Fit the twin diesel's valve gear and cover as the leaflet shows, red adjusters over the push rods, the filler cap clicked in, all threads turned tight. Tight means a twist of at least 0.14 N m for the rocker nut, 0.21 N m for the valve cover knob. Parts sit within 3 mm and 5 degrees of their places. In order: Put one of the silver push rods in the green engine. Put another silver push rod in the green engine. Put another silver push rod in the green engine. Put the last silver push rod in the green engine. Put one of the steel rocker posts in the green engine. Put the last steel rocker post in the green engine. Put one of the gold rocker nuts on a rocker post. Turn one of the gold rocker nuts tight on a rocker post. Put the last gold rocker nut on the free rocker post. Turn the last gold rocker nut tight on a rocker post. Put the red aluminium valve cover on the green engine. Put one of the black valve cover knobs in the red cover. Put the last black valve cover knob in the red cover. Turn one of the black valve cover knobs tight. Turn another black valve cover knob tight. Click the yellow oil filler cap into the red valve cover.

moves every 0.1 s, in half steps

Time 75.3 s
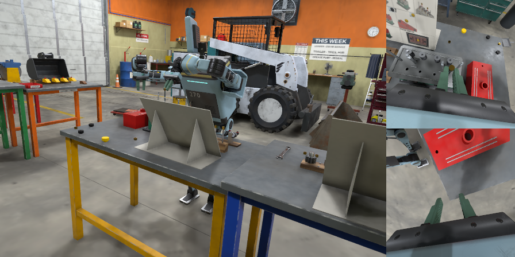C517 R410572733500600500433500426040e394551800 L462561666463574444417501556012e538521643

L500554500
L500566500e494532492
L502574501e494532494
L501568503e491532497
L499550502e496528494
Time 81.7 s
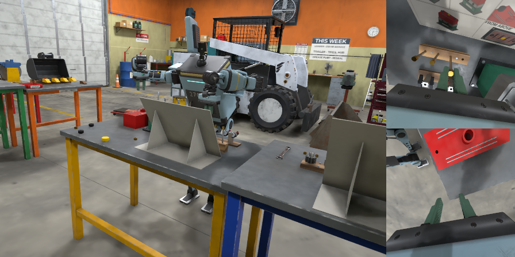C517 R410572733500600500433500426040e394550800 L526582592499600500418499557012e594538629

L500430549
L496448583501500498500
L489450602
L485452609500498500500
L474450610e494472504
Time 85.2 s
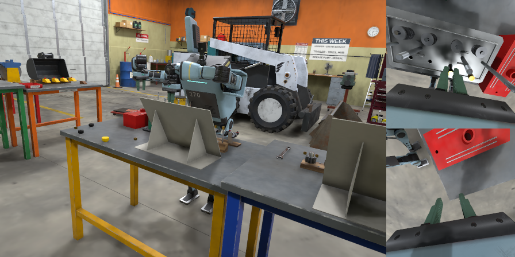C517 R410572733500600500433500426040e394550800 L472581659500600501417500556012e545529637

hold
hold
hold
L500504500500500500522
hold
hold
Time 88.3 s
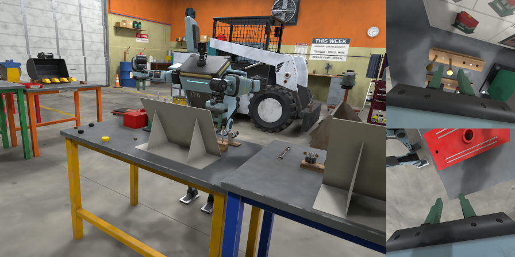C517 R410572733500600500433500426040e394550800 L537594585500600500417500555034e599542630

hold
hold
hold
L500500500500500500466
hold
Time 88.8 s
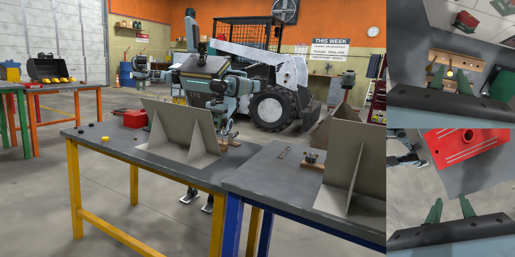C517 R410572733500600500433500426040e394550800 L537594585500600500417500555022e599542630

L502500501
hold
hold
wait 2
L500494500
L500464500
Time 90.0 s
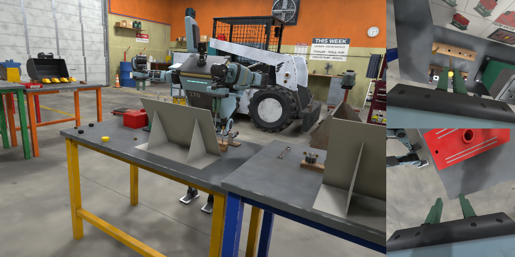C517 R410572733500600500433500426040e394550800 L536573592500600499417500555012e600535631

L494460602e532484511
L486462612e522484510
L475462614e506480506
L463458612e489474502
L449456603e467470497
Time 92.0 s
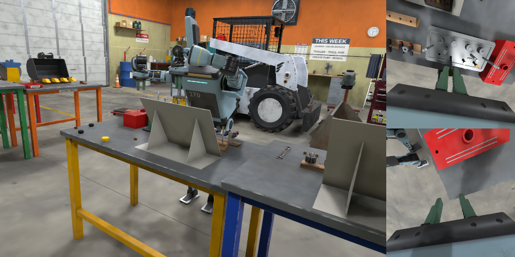C517 R410572733500600500433500426040e394550800 L483554650500600500417500556012e556516637

L507518509
L506522506502500501500
L501526503
L499534502
L499542502e505516493
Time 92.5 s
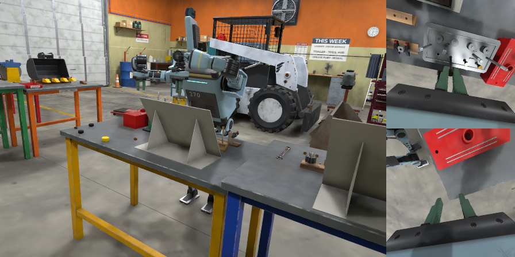C517 R410572733500600500433500426040e394550800 L483562651500600501417499556012e558520635

L500554500e507518492
L500566500
L500572500
L500570500
L500550500
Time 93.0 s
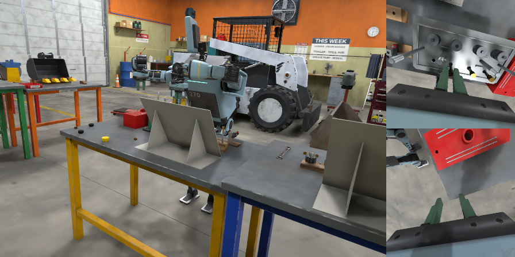C517 R410572733500600500433500426040e394550800 L483579651500600501417500556012e558527632

L499526502
L499510502
hold
hold
L500504500500500500522
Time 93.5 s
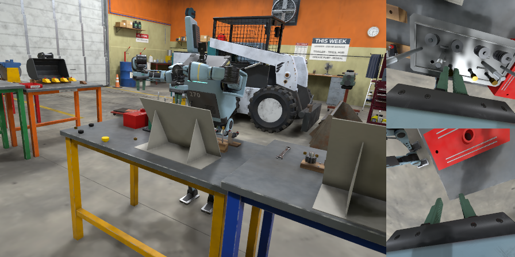C517 R410572733500600500433500426040e394550800 L483581651500600500417500556013e558529632

hold
hold
hold
L502494501
L504468495
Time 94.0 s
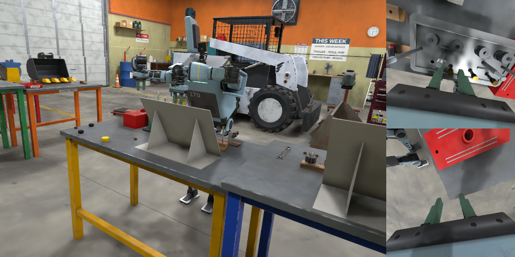C517 R410572733500600500433500426040e394550800 L484580651500600500417500556034e558529632

L508436488e511466506
L521412476e525454507
L535404461
L543428450
L550460441
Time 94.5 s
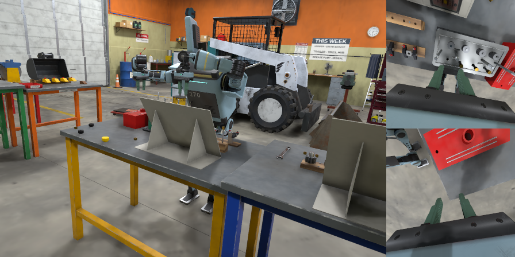C517 R410572733500600500433500426040e394550800 L492560642499600500417499556034e566520633

L562484426
L575496414e571508491
L580514412
L577526413
L576538412
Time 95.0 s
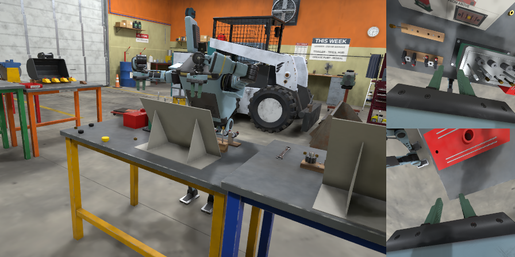C517 R410572733500600500433500426040e394550800 L511562619499600500417499556034e584525630

L575544414499500497500
L574548416e554524502
L574546416
L574544416
L574546416
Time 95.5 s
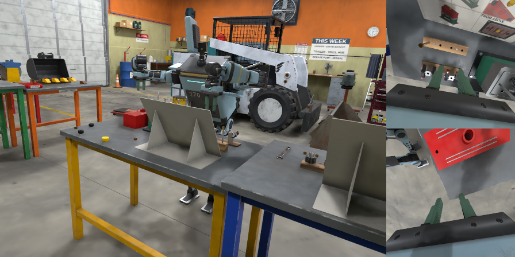C517 R410572733500600500433500426040e394550800 L532575596500600500417500556034e598533630

L574548416
L571546419
L557548433e508514503
L539550455
L521552478
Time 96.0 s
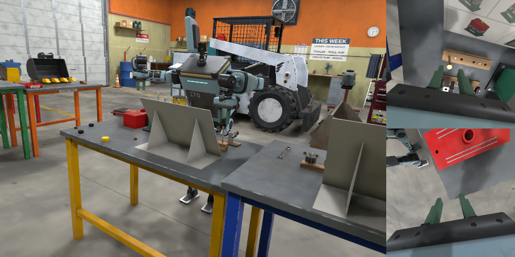C517 R410572733500600500433500426040e394550800 L547588578500600500417500556034e603538631

L507552492
L500534500
hold
hold
hold
hold
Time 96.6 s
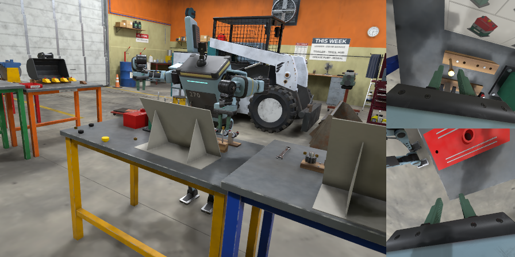C517 R410572733500600500433500426040e394550800 L547594578500600499417500556034e603542631

L498500499500500500466
L497498501
hold
hold
hold
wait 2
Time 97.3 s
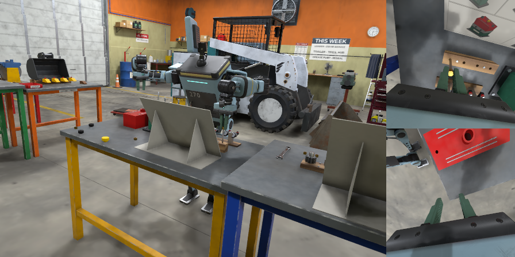C517 R410572733500600500433500426040e394550800 L547594578500600499417500556012e603541631

L500494500
L500464500
L499430502
L497414508
L494416517e493462502
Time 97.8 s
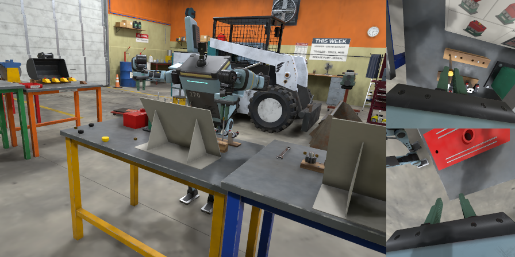C517 R410572733500600500433500426040e394550800 L546579579499600499417500556012e603537631

L483434549
L471452583
L460460602
L449462607
L441462608e487474502
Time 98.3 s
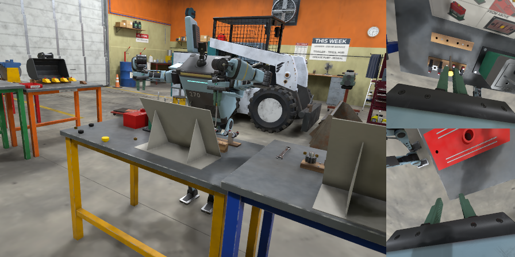C517 R410572733500600500433500426040e394550800 L536566603500600499417501556012e605532633

L434462604
L425460599
L419462592
L412462588e427464496
L406464581e417460500
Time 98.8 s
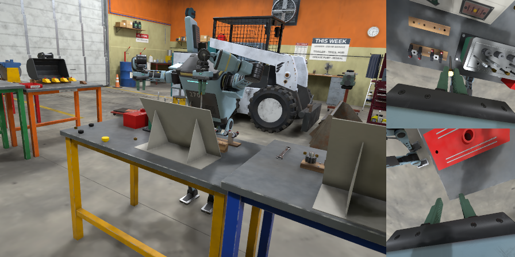C517 R410571733500600500433500426040e394550800 L515556628500600499417501556012e592523632

L399476575e408466503
L398488568e402474508
L411496553e416482511
L432500537e435490511
L462500518
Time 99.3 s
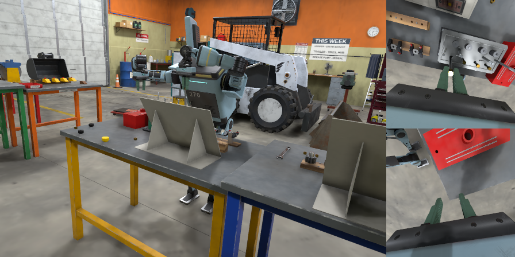C517 R410572733500600500433500426040e394550800 L493553643501600500417501556012e568516634

hold
hold
hold
hold
hold
L507510505501500503500
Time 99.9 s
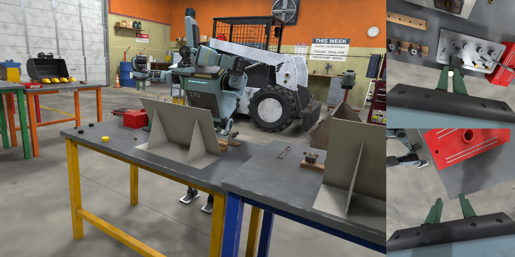C517 R410572733500600500433500426040e394550800 L492553643500600500417500556012e567516634

L512520508502500505500
L508524507
L501526503
L498534499
L500542500
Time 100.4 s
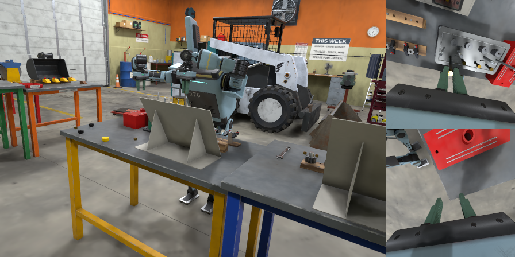C517 R410572733500600500433500426040e394550800 L494560644498600501417498556012e569520632

L500554500
L500566500e503524492
L499574502
L499568502
L499550502
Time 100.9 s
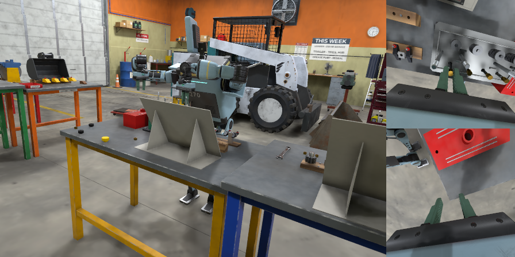C517 R410572733500600500433500426040e394550800 L494578644499600501417498556012e570528630

L500526500
L500510500
hold
hold
L500506500502500501534
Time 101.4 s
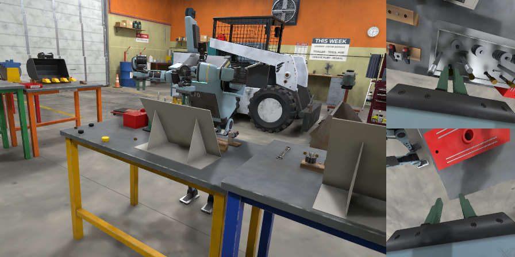C517 R410572733500600500433500426040e394550800 L494581644498600501417498556012e570529630

hold
L500504500500500500500
hold
L500496500
L504476501500496500500
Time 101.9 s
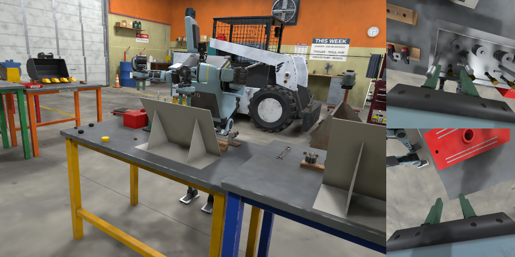C517 R410572733500600500433500426040e394550800 L494581644498600501417498556046e570530629

L514458503500488500500
L542460506500468500500
L571476510500444500500e567478502
L589498506498428499500e583486504
L594518497499420497500e590504504
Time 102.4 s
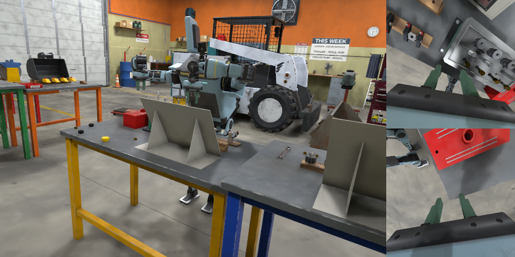C517 R410572733500600500433500426040e394550800 L507574646498600500402498521046e583525630

L593542484501416498500e594522505
L589556470501412498500e594528510
L583566457501414498500e586532514
L574566446500416500500
L565566436500420500500
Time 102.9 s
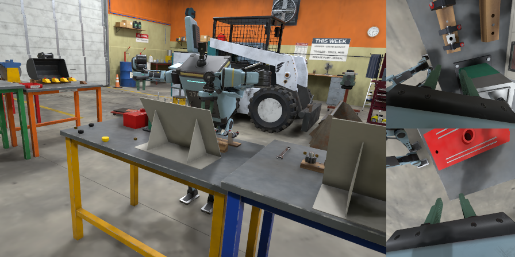C517 R410571733500600500433500426040e394550800 L530589637499600500417499444046e607533633

L556566433500428500500
L537568449500450500500
L521568471500472500500
L508564488e501514498
L501554496498498499500e497510497
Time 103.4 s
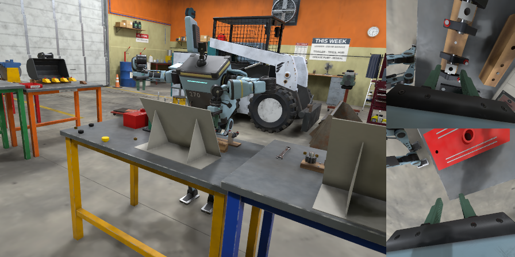C517 R410572733500600500433500426040e394550800 L539607625500600501446500416046e615541635

L498530499
L499510502
hold
hold
L502502501500500500460
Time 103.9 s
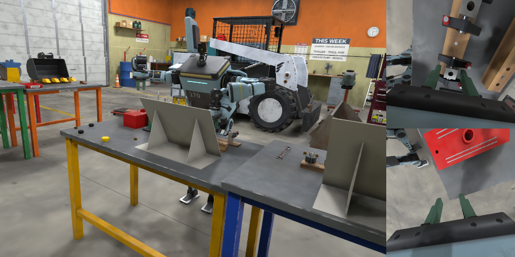C517 R410572733500600500433500426040e394551800 L539611625500600500446500416046e614542635

L503504499500500500460
L503504499500500500461
hold
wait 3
L500496500
L500468500
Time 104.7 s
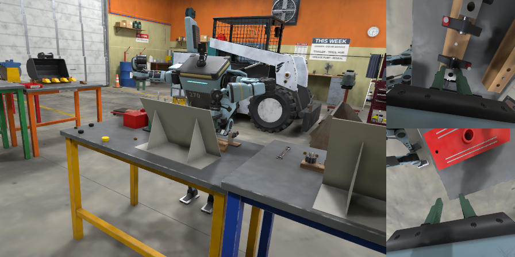C517 R410572733500600500433500426040e394551800 L539612625500600500446500416026e614542635

L498434499500504500500
L486410504500522500500
L472402507500542500500
L458402511500566500500e463456491
L449406514501582498500
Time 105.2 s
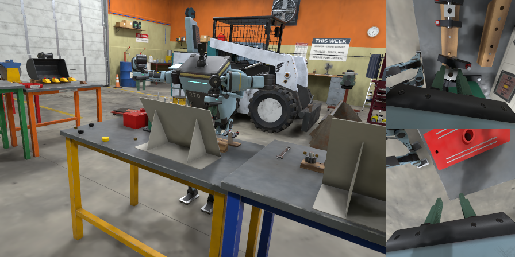C517 R410572733500600500433500426040e394551800 L534590627500600500423500436026e611535634

L443408516501588498500
L443408516502588501500
L443408516502590501500e443462493
L446410515500590500500e437456497
L444412514500590500500e439460500
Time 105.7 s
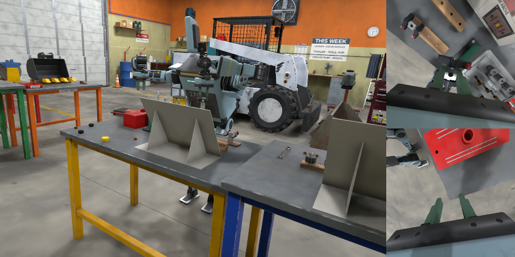C517 R410571733500600500433500426040e394550800 L519565631500600500401500514026e595524632

L445418517500590500500e435464503
L445426517500590500500
L445442517500590500500
L445466517500590500500
L445484517500590500500e448480509
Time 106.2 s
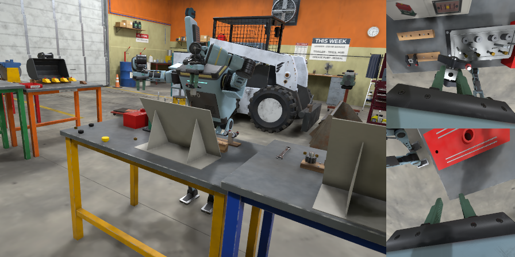C517 R410572733500600500433500426040e394550800 L504548636500600500445500584026e578518632

L446494515500588500500e449478512
L446498515500588500500e446492509
L445512517500590500500e446514502
L445524517500590500500e449508505
L453536513500580500500e462506506
